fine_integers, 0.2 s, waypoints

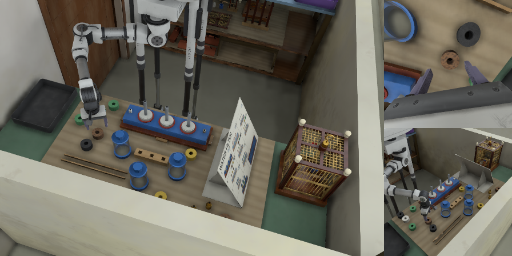R 713 -145 94, 0 1 -100, 52 -86 -1, 78. Base. Camera 1562 504 1446, -59 -12 -80, -29 96 7
71301,-14493,9388,-30150,-8369,-70,7767,0,0,0

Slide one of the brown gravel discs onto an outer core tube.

71551,-14997,7488,-30221,-8186,-105,7767,2,-1,0
